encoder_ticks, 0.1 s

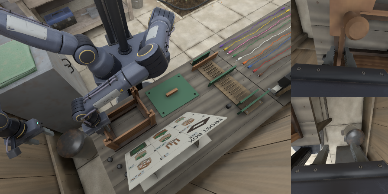R joints 80 21 48 100 -38 59 -26, 340 -500 200, 0 0 -100, 17 -99 0, 56. L joints -34 87 45 63 -72 74 -81, 387 -267 100, 14 3 -99, -16 99 0, 23. Torso joints 581. Base. Camera 646 -93 777, -46 11 -88, 39 92 -9
2954,2291,2599,3188,1611,2717,1751,56,1656,3040,2563,2759,1225,2892,1126,23,581,0,0,2048

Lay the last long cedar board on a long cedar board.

2954,2291,2599,3189,1610,2716,1751,56,1657,3020,2575,2766,1231,2910,1124,23,581,0,0,2048
